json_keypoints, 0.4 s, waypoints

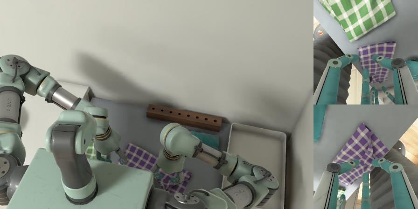R 344 -125 69, 5 10 -99, -100 2 -5, 36, tips 0 -26 147, 22 13 147, -22 13 146. L 363 66 73, 6 -19 -98, 99 12 4, 38, tips 0 27 146, 23 -14 147, -23 -14 146. Camera -302 -239 1205, 63 15 -76, 24 -97 0
{"right": {"points": [338.1, -136.5, 188.0, 372.1, -125.4, 70.1, 316.4, -124.5, 67.3], "thumb": [0.0, -26.2, 146.6], "index": [22.1, 12.8, 146.6], "middle": [-22.5, 13.2, 146.4]}, "left": {"points": [355.4, 88.8, 190.7, 391.3, 69.5, 74.2, 333.8, 62.5, 72.1], "thumb": [0.0, 26.9, 146.5], "index": [23.2, -13.9, 146.7], "middle": [-23.1, -13.8, 146.4]}}

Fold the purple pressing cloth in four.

{"right": {"points": [355.3, -145.7, 210.0, 382.1, -134.6, 90.3, 326.8, -130.6, 91.1], "thumb": [0.0, -26.2, 146.5], "index": [21.8, 12.5, 146.5], "middle": [-21.8, 12.6, 146.2]}, "left": {"points": [383.7, 108.0, 219.7, 413.3, 85.0, 101.9, 354.6, 74.3, 104.4], "thumb": [0.0, 27.1, 146.5], "index": [23.9, -13.6, 146.7], "middle": [-23.8, -14.5, 146.4]}}
